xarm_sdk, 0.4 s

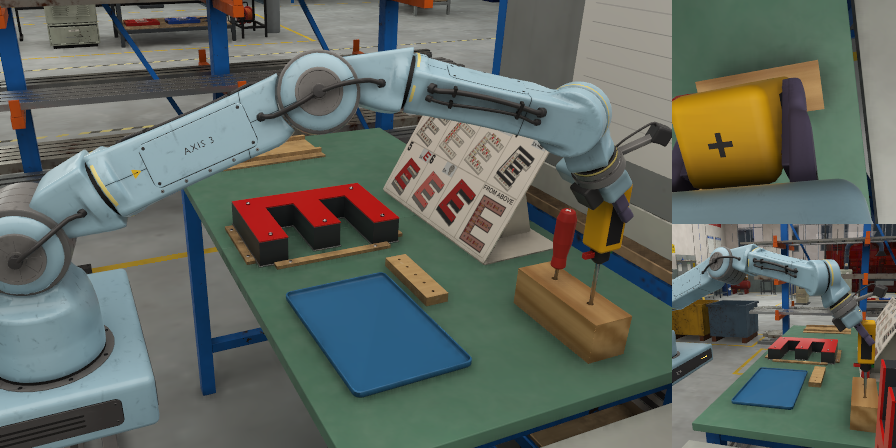R 844 -188 237, 63 1 -78, 0 -100 -1, 41. Base. Camera 127 -834 622, 35 84 -42, 92 -38 1
arm.set_servo_cartesian([844.4, -188.3, 237.4, -179.5, -38.8, -0.2])
arm.set_gripper_position(488)
base.move(0.0, 0.0, 0.0)

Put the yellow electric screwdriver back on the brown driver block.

arm.set_servo_cartesian([847.5, -188.8, 185.1, -180.1, -36.9, -0.1])
arm.set_gripper_position(376)
base.move(0.0, 0.1, 0.0)
